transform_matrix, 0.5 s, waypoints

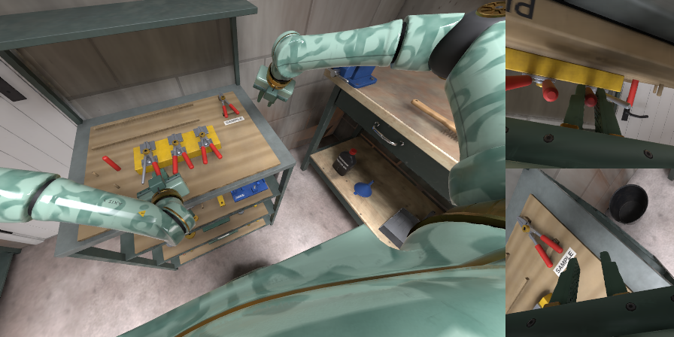R 630 -254 125, 50 3 -87, -52 -79 -33, 29. L 505 140 51, 92 21 -33, -22 98 -1, 14. Base. Camera 157 -25 483, 52 -20 -83, -36 -93 0
right matrix: 0.698 -0.515 0.497 0.630 -0.609 -0.793 0.032 -0.254 0.378 -0.325 -0.867 0.125; gripper: 0.029
left matrix: -0.322 -0.221 0.921 0.505 -0.081 0.975 0.206 0.140 -0.943 -0.009 -0.332 0.051; gripper: 0.014
base: 0.000 0.000 0.000

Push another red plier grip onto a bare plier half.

right matrix: 0.697 -0.515 0.498 0.630 -0.609 -0.793 0.032 -0.254 0.378 -0.326 -0.867 0.125
left matrix: -0.322 -0.221 0.920 0.503 -0.081 0.975 0.206 0.139 -0.943 -0.009 -0.332 0.051; gripper: 0.024
